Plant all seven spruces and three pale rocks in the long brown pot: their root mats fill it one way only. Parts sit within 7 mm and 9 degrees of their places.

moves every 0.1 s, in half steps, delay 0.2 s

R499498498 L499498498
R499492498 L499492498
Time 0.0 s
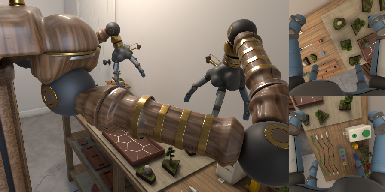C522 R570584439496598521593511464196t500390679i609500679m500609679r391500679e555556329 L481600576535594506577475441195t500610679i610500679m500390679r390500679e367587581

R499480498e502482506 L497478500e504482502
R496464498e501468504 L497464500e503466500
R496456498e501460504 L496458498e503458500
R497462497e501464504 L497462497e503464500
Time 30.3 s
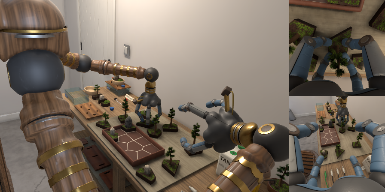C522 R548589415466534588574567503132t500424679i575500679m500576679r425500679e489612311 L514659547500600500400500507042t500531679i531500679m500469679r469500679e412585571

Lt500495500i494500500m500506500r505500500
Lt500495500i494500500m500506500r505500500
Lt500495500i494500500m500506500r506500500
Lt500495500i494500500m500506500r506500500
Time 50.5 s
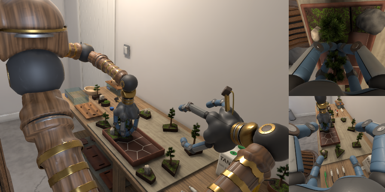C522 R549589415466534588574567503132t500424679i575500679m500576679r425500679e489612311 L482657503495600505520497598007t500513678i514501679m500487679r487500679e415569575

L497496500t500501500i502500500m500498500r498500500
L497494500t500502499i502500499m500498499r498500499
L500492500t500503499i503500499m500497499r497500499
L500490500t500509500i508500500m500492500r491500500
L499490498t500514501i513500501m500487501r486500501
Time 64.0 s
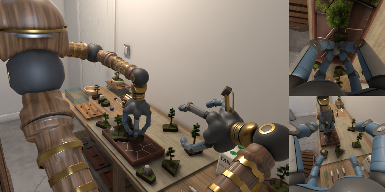C522 R549589415466534588574567503132t500424679i575500679m500576679r425500679e489612311 L496646488498600500499500600020t500519679i520500679m500480679r481500678e429567566

L496502501500502500500
hold
hold
L499498498499498498500
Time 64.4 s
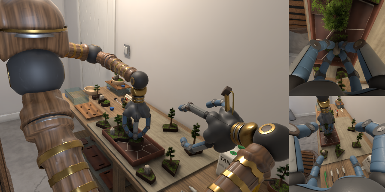C522 R549589415466534588574567503132t500424679i575500679m500576679r425500679e489612311 L496649488498600500503501600020t500519679i520500679m499480679r481500678e429569566

L499504498499496498500
L497512500500496500500
L497520500
L497522500
L497520500
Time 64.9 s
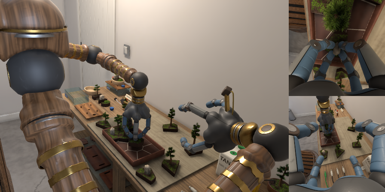C522 R549589415466534588574567503132t500424679i575500679m500576679r425500679e489612311 L496651488498600499500501600020t500519679i520500679m499480679r481500678e428571566

L494512502
L493504504
L494502505
L497504503t501492496i485500492r509500495
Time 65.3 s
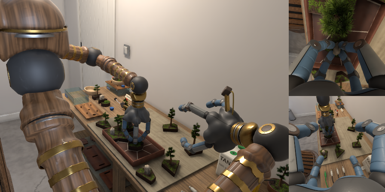C522 R549589415466534588574567503132t500424679i575500679m500576679r425500679e489612311 L496655488498600499500501600020t500519679i520500679m499480679r481500678e428572565

L497502500t501492496
Lt501492496
Lt501492496
Lt501492496
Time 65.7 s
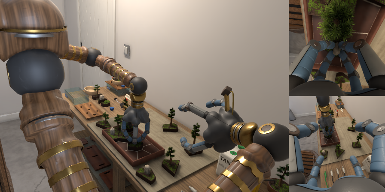C522 R549589415466534588574567503132t500424679i575500679m500576679r425500679e489612311 L496656488498600499500501600020t500519679i520500679m499480679r481500678e427573566

L497498500t501492496
Lt501492496
Lt501492496
Lt501492496
Lt501493497i488500494m502510495r508500496
Lt500497499i495500498m501504498r503500499
L496500501t500501500i501500500m500499500r499500500
L496502501i501500500m500499500r499500500
Lt500502500i502500500m500499500r498500500
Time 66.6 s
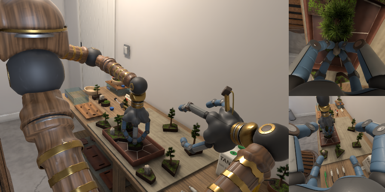C522 R549589415466534588574567503132t500424679i575500679m500576679r425500679e489612311 L496656488498600499500501600021t500520679i521499680m499479679r480500679e428573566

Lt500502500i502500500m500498500r498500500
Lt500505500i505500500m500496500r496500500
Lt500510500i510500500m501489500r490500500
Lm501491500
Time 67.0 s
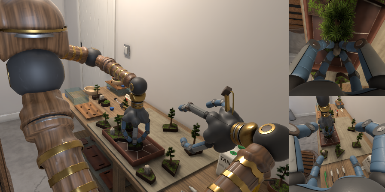C522 R549589415466534588574567503132t500424679i575500679m500576679r425500679e489612311 L495656488498600499500501600027t500523679i523499680m499476679r477500679e427573566

Li506501500
hold
hold
hold
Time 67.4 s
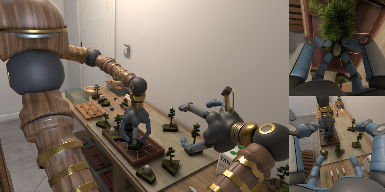C522 R549589415466534588574567503132t500424679i575500679m500576679r425500679e489612311 L495656488498600499500501600044t500532679i532500679m500468679r468500679e427573566

L498498501
L498496501
hold
L497496500
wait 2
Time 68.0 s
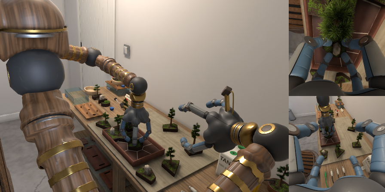C522 R549589415466534588574567503132t500424679i575500679m500576679r425500679e489612311 L496656488498600499500501600044t500532679i532500679m500468679r468500679e427573566

hold
R481498508498498494500t500504500i496500500m500496500r504500500 L497482500497494497500
R464496520496496485500t500510500i490500500m500490500r510500500 L496462501496486495500
R445494531489492475500t500512500i488500500m500488500r512500500 L494440502495476494500
R430496541484488466500t500512500i488500500m500488500r512500500 L496422501491468492500t500502500i502500500m500499500r498500500
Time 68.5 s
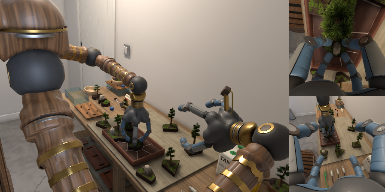C522 R547589415466535587576565503131t500425679i575500679m500575679r425500679e488612311 L496654488499600498498502600044t500532679i532500679m500468679r468500679e427573566

R421500546481482459500t500512500i488500500m500488500r512500500e520476493 L496408501487458490500t500508500i508500500m500493500r493500500e473482523
R418506548478476453500t500512500i488500500m500488500r512500500e532466494 L494398502484450490500t500513500i513500500m500487500r487500500e468482524
R421516546478472453500t500512500i488500500m500488500r512500500e543464501 L496396501481446490500t500517500i517500500m500483500r483500500e466490521
R426528542477470454500t500513500i488500500m500487500r513500500e549462508 L496400501479444491500t500518500i519500500m500481500r481500500e466496521
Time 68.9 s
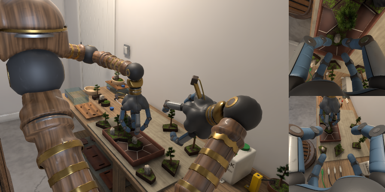C522 R534590424469553579589545504103t500439679i561500679m500562679r439500679e490609310 L495638488506600492474509596048t500534679i534500679m500466679r466500679e421570571

R437540537474468457500t500513500i488500500m500487500r513500500 L494404508476446494500t500518500i519500500m500481500r481500500e461500519
R446550532474466459500t500513500i487500500m500487500r513500500 L489408512474446494500t500518500i519500500m500481500r481500500e454504520
R455560527473462462500t500508500i487500500m500487500r513500500 L483416520472446495500t500518500i519500500m500481500r481500500e446510522
R466568521472460464500t500506500i494500500m500494500r506500500 L475422529471448496500t500515500i516500500m500484500r483500500e437514522
